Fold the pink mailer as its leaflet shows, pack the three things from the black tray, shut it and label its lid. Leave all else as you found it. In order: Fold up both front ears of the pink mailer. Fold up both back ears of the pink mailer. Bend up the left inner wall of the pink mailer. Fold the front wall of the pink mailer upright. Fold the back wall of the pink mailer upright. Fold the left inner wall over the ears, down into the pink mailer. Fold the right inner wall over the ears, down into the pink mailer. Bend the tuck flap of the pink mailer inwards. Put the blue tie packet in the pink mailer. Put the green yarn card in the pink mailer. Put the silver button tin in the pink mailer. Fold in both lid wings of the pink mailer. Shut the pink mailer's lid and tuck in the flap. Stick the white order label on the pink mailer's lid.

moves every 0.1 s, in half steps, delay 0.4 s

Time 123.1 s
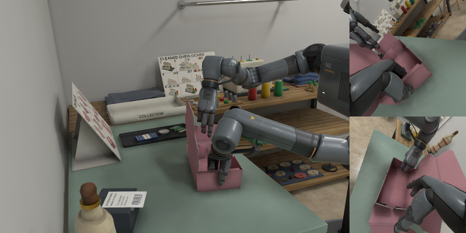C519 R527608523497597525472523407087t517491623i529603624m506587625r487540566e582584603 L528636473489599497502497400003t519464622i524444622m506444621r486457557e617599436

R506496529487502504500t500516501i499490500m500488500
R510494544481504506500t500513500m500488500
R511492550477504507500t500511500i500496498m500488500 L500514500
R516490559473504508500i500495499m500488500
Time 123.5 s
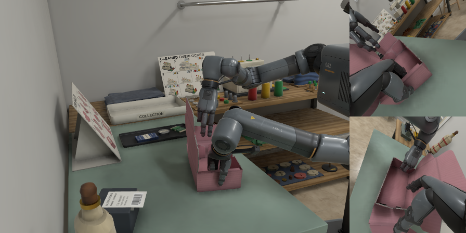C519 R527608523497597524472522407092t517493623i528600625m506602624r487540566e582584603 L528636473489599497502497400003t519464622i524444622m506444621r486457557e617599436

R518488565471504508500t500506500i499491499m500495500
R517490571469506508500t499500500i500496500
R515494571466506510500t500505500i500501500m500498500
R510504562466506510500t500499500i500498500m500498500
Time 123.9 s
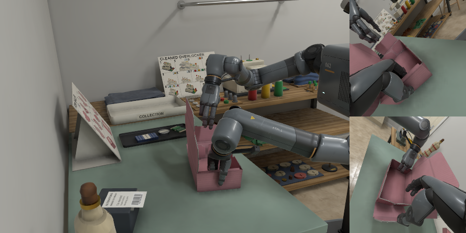C519 R529606533491599509468506405063t517509624i528590625m506586625r487540566e588589615 L528636473489599497502497400003t519464622i524444622m506444621r486457557e617599436

R503516553466506510500t500501500i500498500m500499500
R494532546466506510500t500507499i500494500m500496499r500500499
R487546537466506510500t500501500i500497500m500499500r500500501
R480554528468506510500t500503500m500497500r500500501
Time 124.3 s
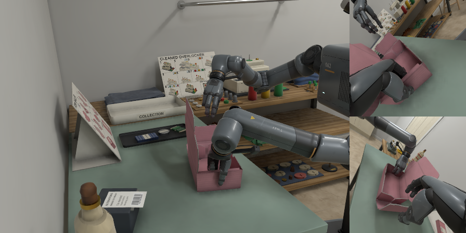C519 R533604548483597485464480409054t517513624i527586625m506582625r487540566e604596631 L528636473489599497502497400003t519464622i524444622m506444621r486457557e616599436

R479556521473504508500t500497500i500499500m500501500
R481556509479504505500m500501500
R484552498487502504500
R489546490
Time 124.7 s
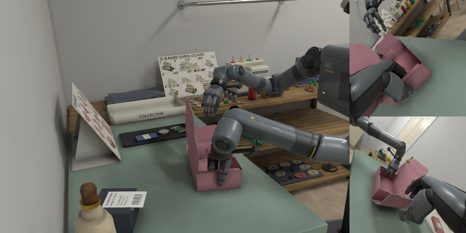C519 R531611556475589462462455419047t517516623i527581625m506579624r487540566e621606637 L528636473489599497502497400003t519464622i524444622m506444621r486457557e616599436

R494538487t500499500
R496530487
R495522489 Lt502477490i499511495m500508496
R497514494
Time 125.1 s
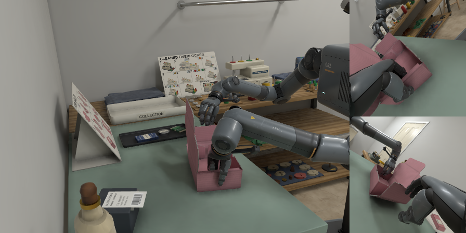C519 R528622558469582451463442427049t517514623i527580625m506580624r487540567e628614634 L528636473489599497502497400003t519464622i524444622m506444621r486457557e616599436

hold
R498502498
hold
hold
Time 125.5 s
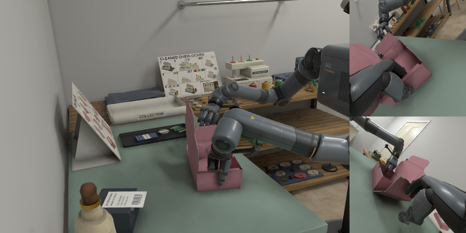C519 R527627555469582451463442427050t517514623i527580625m506580624r487540567e629616631 L528636473489599497502497400003t519464622i524444622m506444621r486457557e617599436

hold
R490502487496494499500
R484502472492488501500
R487494458492486503500
R493484447494486503500
R496484441496486501500
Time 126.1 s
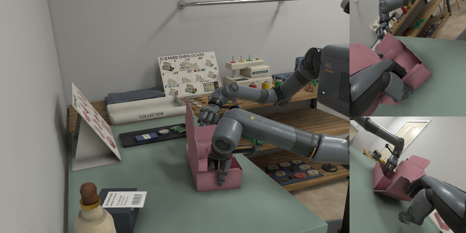C519 R527628555470582451463442427050t517514623i527580625m506580624r487540567e628616631 L528636473489599497502497400003t518464622i524444622m506444621r486457557e617599436

R496490439498484500500i500501500
R496496439500484498500
R496502439502484498500
R498510439502490500500
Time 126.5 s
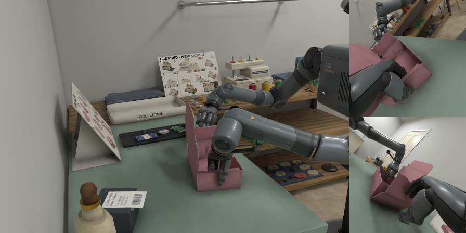C519 R525625545474578443472437427050t517514623i526579625m506580624r487540567e622617626 L528636473489599497502497400003t518464622i524444622m506444621r486457557e617599436

R502518444506494501500
R502518456520492499500i500501500
R498514469535488497500
R496514481541486497500
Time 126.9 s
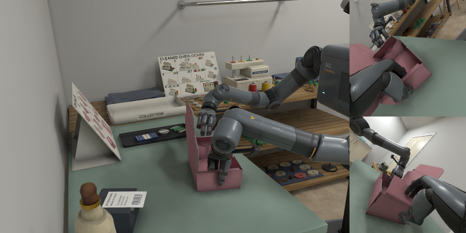C519 R525624532481578440481438424050t517514623i527580625m506580624r487540567e614616620 L528636473489599497502497400003t518464622i524444622m506444621r486457557e617599436

R498512488540486499500
R497510492526492501500
hold
R498504500
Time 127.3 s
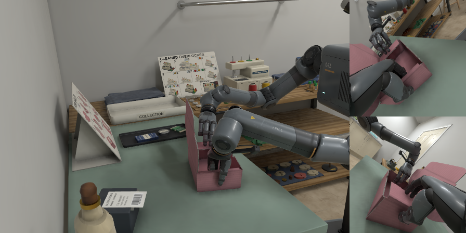C519 R526628524486588454487452413050t517513623i527580625m506580624r487540567e607613615 L528636473489599497502497400003t518464622i524444622m506444621r486457557e616599436

hold
R498504500502500498500t500503500i500497500
R498510498516498500500t500509500i499492500
R498518498530494500500t500512500i500498500
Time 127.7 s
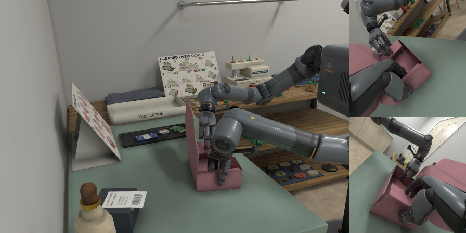C519 R526629523488594467492466406051t517513623i527580625m506580624r487540567e600607614 L528636473489599497502497400003t518464622i524444622m506444621r486456557e617599436

R498520498534494499500t501505500i500498500m500497500r500500499
R498520498533496498500i500498500r500500498
R498520498531498498500t501503499i500494499m500495499
R498518500531498498500t500504499r500500498
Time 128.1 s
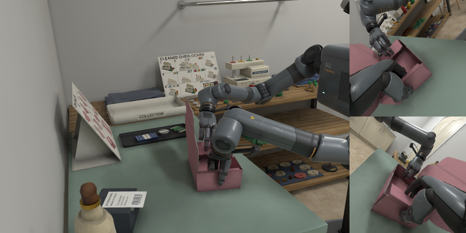C519 R526631523488596474493473404046t516517623i526578625m506580624r487540567e599606613 L528636473489599496502497400003t518464622i524444622m506444621r486457557e617599436

R498514502526496499500t500504500m500496500
R497512504520494501500t500504500
R499508504508494501500i500498500m500498500r500500499
R499506506496492499500t500503500i500497501m500497500
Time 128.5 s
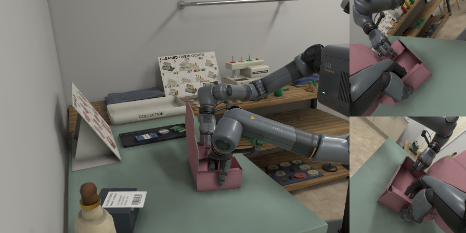C519 R526635524490599498496497400037t517521623i526574624m506576624r487540565e593601609 L528636473489599497502497400003t518464622i524444622m506444621r486456557e617599436

R499504510486492498500
R498502512480490497500t500503500i500496500m500497500
R498502514478492499500t500503499i500495499m500496499
R496504512482494498500t500503499i500494499m500496499
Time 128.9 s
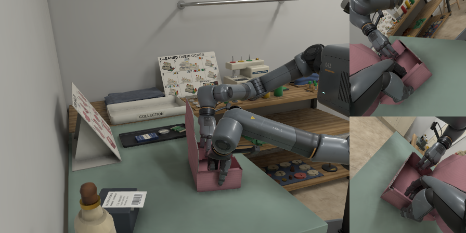C519 R526636525489599508500508400031t517525623i526573624m506574624r487540564e590598607 L528636473489599497502497400003t518463622i524444622m506444621r486456557e617599436

hold
hold
R498502500500500500500 L498502500500500500500
hold
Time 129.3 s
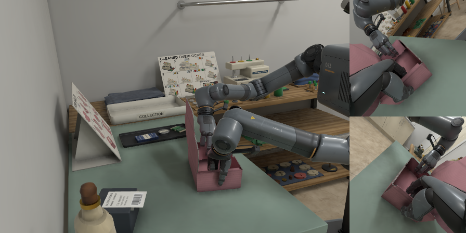C519 R526636526489599493507493400027t517529623i526573625m506572624r487541563e593600610 L528636473489599497502497400003t518463622i524443622m506444621r486456557e617599436

Rm500497500
Rt500502500
hold
hold
